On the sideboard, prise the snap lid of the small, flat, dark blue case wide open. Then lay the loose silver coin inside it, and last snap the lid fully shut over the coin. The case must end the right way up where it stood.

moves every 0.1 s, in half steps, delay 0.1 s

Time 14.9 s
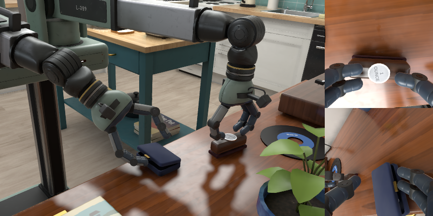C524 R501585388577561481436568464055t500463645i512536647m488536647e432543410 L547590409500600500416500445043t500530630i512471630m488471630e527528424

R515466511 L498506501
hold
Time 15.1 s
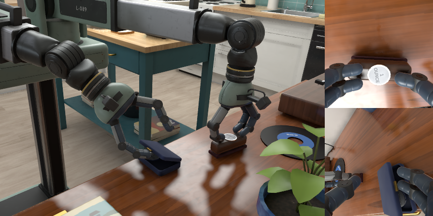C524 R503581390577561481436568464055t500463645i512536647m488536647e433540411 L547591409500600500416500445043t500530630i512471630m488471630e527529424

hold
hold
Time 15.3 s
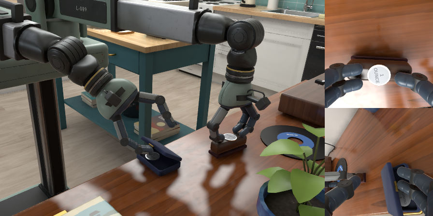C524 R503580390577562481436568464055t500463645i512536647m488536647e434539412 L547591409500600500416500445043t500530630i512471630m488471630e526530424

hold
hold
R518484514 Lt500494499i500505500m500505500
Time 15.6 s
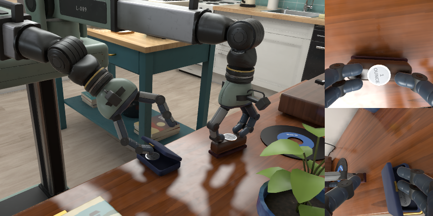C524 R503580390577561481436568464055t500463645i512536647m488536647e434539412 L547591409500600500416500445043t500530630i512471630m488471630e526530424

R535470529
R552464542 Lt500495500
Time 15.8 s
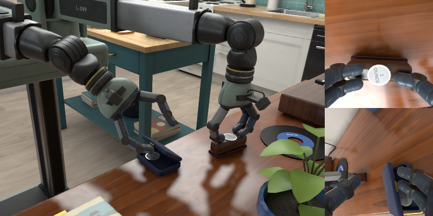C524 R505579391577561481436568464055t500463645i512536647m488536647e434539412 L546591409500600500416500445039t500528629i512472630m488472630e526530424

R557472546 Li500505500m500505500
R549484541 Lt500499500i500505500m500505500
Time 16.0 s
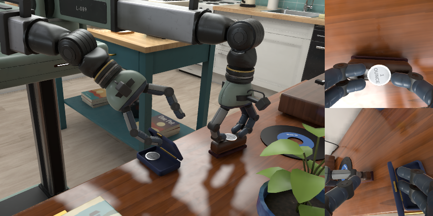C524 R510576395577562481436568464055t500463645i512536647m488536647e440535415 L547592409500600500416500445032t500525629i512476630m488476630e526530424

R539492531 Lt500498500
Lt500503500i500505500m500505500
